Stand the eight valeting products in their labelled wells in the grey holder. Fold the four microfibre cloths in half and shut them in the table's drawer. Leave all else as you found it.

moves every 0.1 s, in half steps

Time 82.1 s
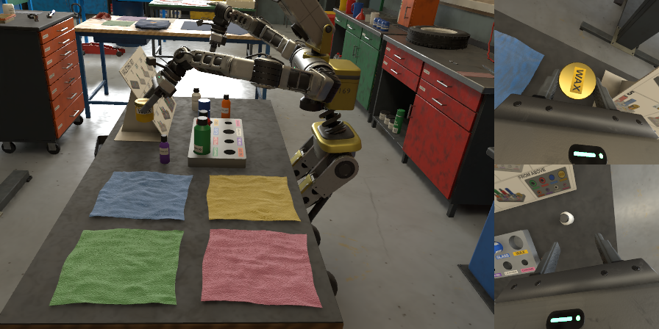C527 R466612705474597499495500600066e519583762 L421621576436574481472500596059e519581551

L552450527e525468487
L551458536e519470494
L549470546e513476499
L547484556e505480506
L545494565
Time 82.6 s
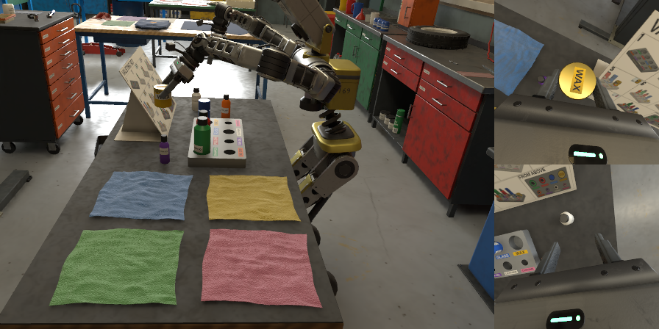C527 R466613705474597499495500600066e519583762 L435613588436574481472500596059e524574549

L544500572
L544498574
L544500574
L544500572e484478533
L544500572e484476538
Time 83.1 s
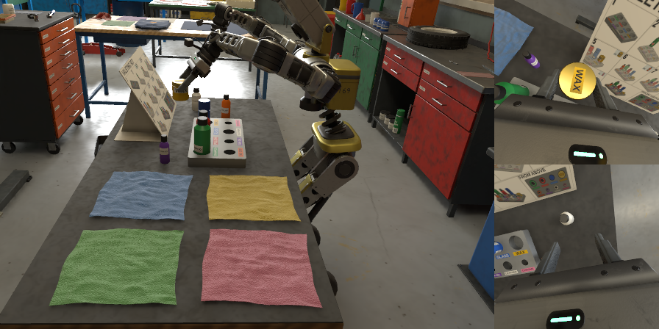C527 R466612705474597499495500600066e519582762 L447613608436574481471500596059e520570556

L544500572e483480540
L544500572e483482545
L544500572e482482548
L543504571e483484549
L539510563e483488549
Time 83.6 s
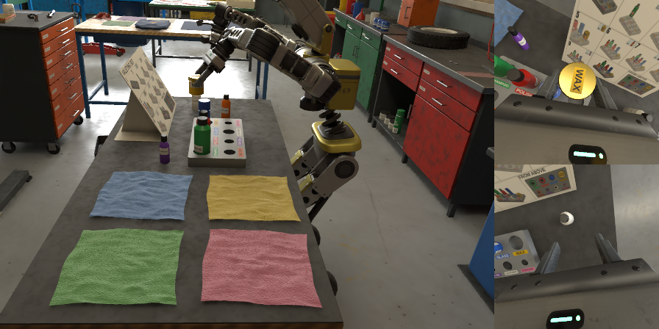C527 R466612705474597499495500600066e519582762 L459614627436574481471500596059e516565568

L531524550e484496542
L523538536
L514552522
L511562515
L509566511
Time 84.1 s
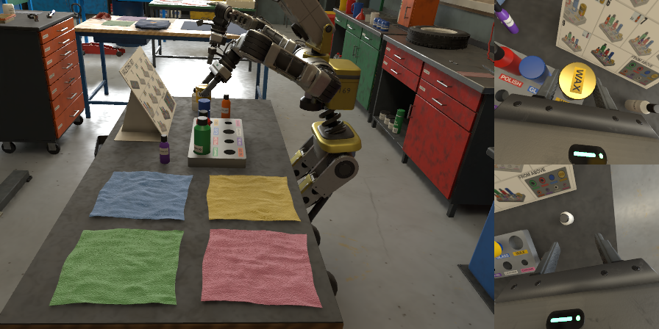C527 R466612705474597499495500600066e519582762 L464627635436574481472500596059e511567576

L507562510
L506556508e486520517
L505550506
L503540503
L503532501
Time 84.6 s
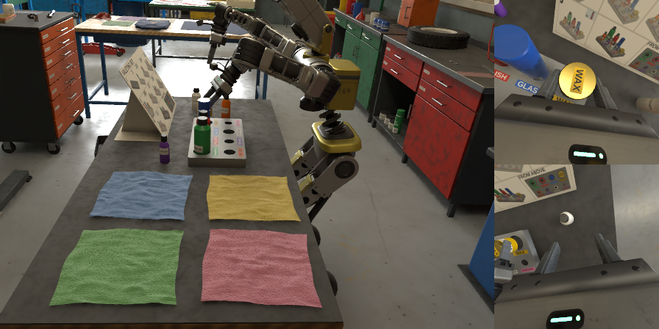C527 R466612705474597499495500600066e519583762 L465640636436574481471500596059e507574580

L501526502
L501522502
L500514500
L500508500
L500504500
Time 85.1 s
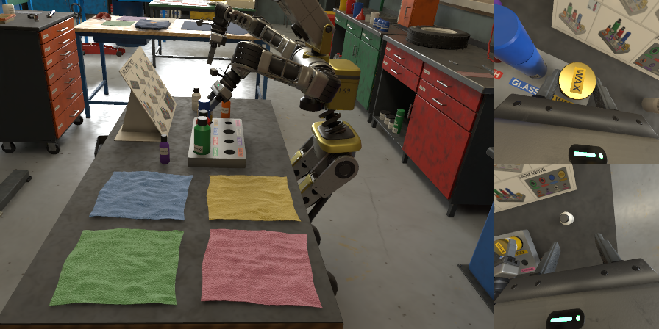C527 R466612705474597499495500600066e519583762 L465645637436574481472500596059e505577581

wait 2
L502500499
hold
L504502498
L504504498
L502506499
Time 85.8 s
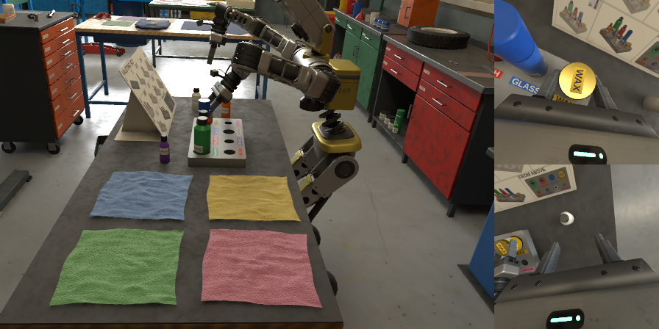C527 R466612705474597499495500600066e519583762 L466646636436574481472500596059e505577580

L502508499
L500510500
L500510500
L502510499
hold
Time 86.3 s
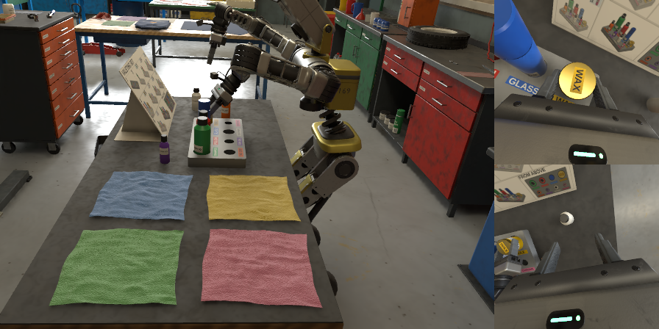C527 R466613705474597499495500600066e519583762 L465648636435574481472500596059e505579581

L503502501
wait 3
L503502501
L503506501
L502512499
L502514499e498502505
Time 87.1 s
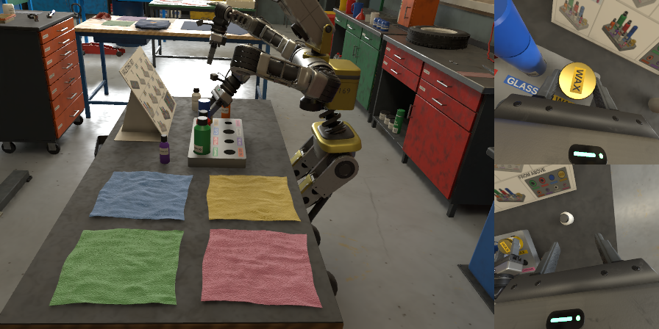C527 R466612705474597499495500600066e519583762 L465650636435574481472500596059e504580581

L503516501
L503514501
L503512501
L503508501
hold
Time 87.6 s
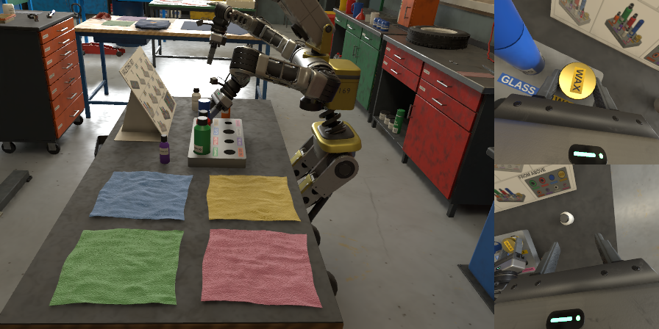C527 R466612705474597499495500600066e519583762 L465653636435574481472500596059e504581582

hold
L503502501499500498515
hold
L502500499
hold
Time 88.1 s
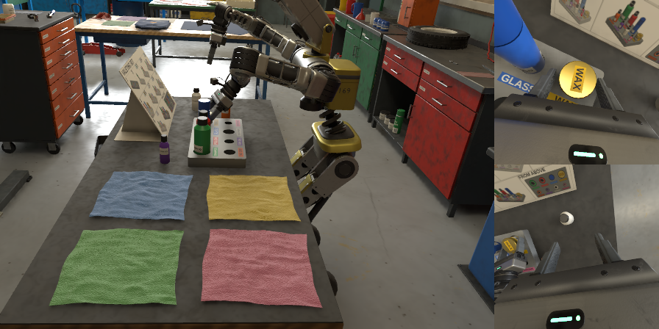C527 R466612705474597499495500600066e519583762 L466654636436574481472501596074e503581582

hold
hold
L500494500500500500496
L503486501
L505474502501500502496
L508462503501500502496
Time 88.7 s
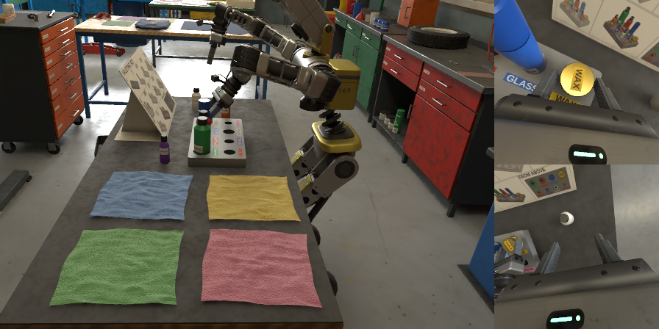C527 R466612705474597499495500600066e519583762 L467650637436574481472500596066e504579582

L509454505
L511454506e512470497
L514454511500502496500e513470499
L517458519502506490500e512474497
L520464530504510485500
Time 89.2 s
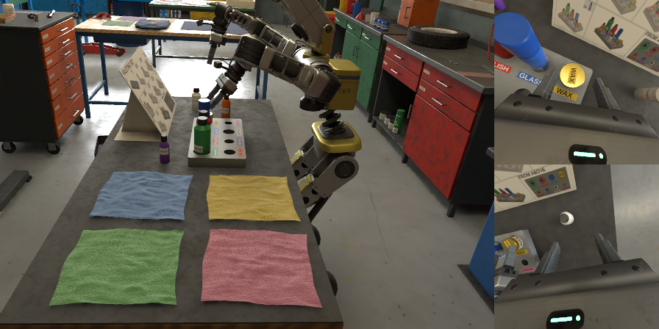C527 R466612705474597499495500600066e519583762 L470638639438576483474500596066e507572581

L524468539504514479500
L529470546504518474500
L531470550506518473500
L531474550506518473500
L531478550504518474500
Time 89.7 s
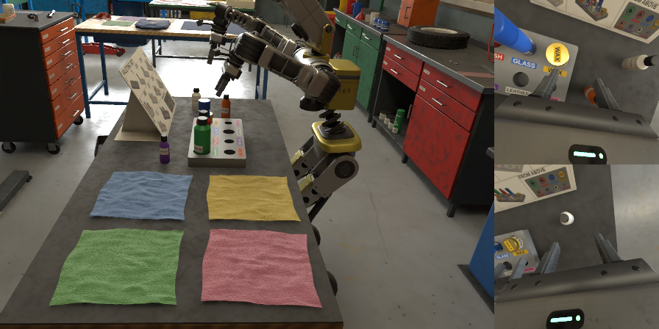C527 R466612705474597499495500600066e519583762 L479630653457590496491500600066e507570583

L535488552502520475500
L536498556501520473500
L536508556499520474500
L533514553499518478500e491512543
L523522542501514482500
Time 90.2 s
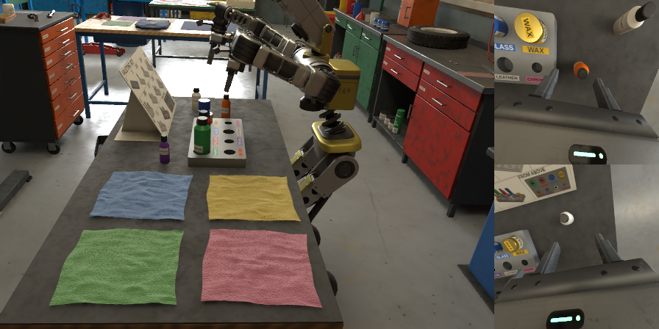C527 R466613705474597499495500600066e519583762 L488631667478598502509500600066e505573593

L515530528501510488500
L505538515499506494500
L496542506
L492544501
L491544500
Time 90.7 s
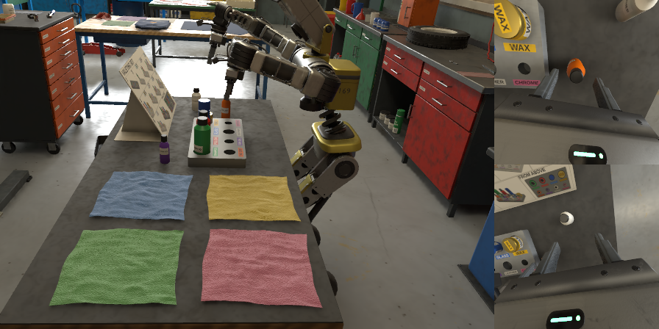C527 R466612705474597499495500600066e519583762 L488641670483598502512500599066e502580597

L492544501
L492544501
L494542501
L494538501e496514502
L495528502
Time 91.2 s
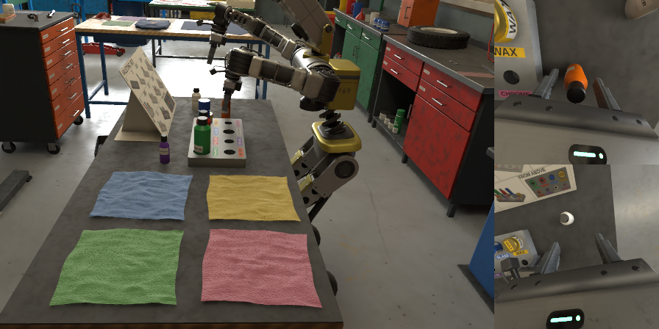C527 R466612705474597499495500600066e519583762 L486652671483598502512500599066e501585598

L496516502
hold
L499502498
hold
hold
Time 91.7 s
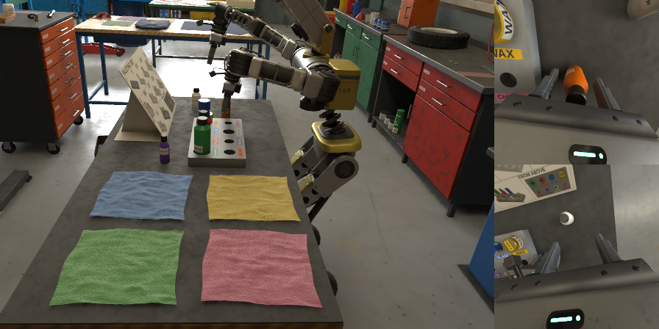C527 R466612705474597499495500600066e519583762 L486654671483598502512500599066e500586599

L501500497502500499496
L500500496
L498500496500500500496
hold
L500500500500500500496
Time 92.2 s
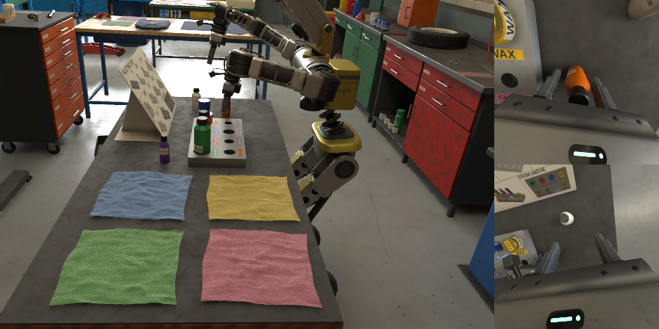C527 R466612705474597499495500600066e519583762 L486654670483598502512500599058e500587598

hold
L500500500500500500496
hold
L500500500500500500496
hold
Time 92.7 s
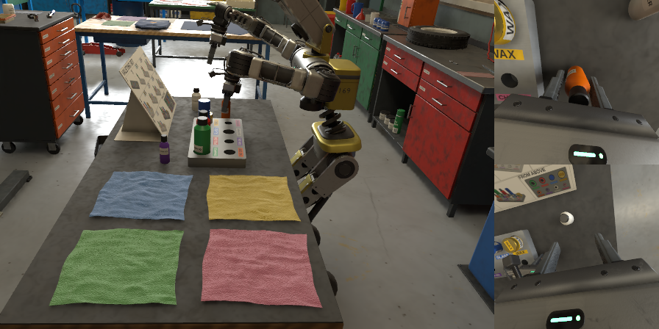C527 R466612705474597499495500600066e519583762 L486654670483598503512500599046e500587598

L500500500500500500496
hold
L500500500500500500496
hold
L500500500500500500496
hold
L500498500500500500496
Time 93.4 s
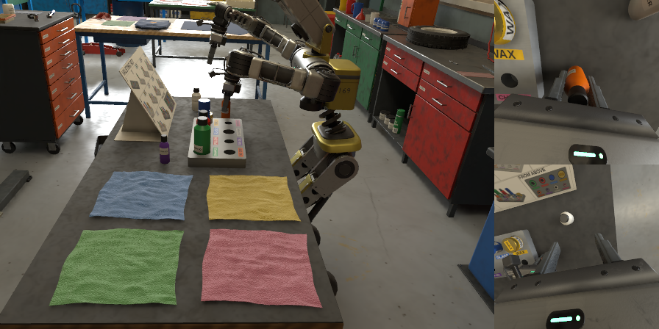C527 R466612705474597499495500600066e519583762 L486654670483598503512500599037e500587598

L500492500
L500482500500500500496
L502470499
L500460500500500500505
L500454500
